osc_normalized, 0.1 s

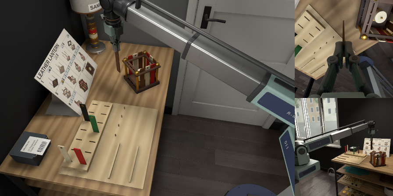R 907 -380 309, 0 0 -100, -61 -79 0, 3. Base. Camera 604 458 917, 12 -66 -74, -98 -19 1

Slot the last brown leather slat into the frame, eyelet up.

[-0.030, -0.130, 0.004, 0.000, 0.001, -0.051, 1.00, 0.000, 0.000, 0.000]
